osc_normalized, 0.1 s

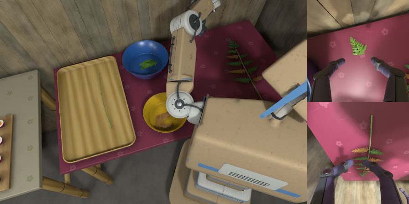R 413 -83 131, 37 21 -91, -48 87 0, 20, tips 0 -19 146, 0 18 147. L 581 346 104, 19 9 -98, 41 -91 -1, 62, tips 0 40 146, 0 -39 147. Base. Camera -303 225 949, 44 20 -88, 32 -94 -6

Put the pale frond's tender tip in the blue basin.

[0.000, 0.000, 0.000, 0.000, 0.000, 0.000, 0.67, 0.000, 0.000, 0.000, 0.000, 0.000, 0.000, -0.001, 0.002, 0.001, 0.000, 0.000, 0.000, 0.01, 0.000, 0.000, 0.000, 0.000, 0.000, 0.000, 0.000, 0.000, 0.000]
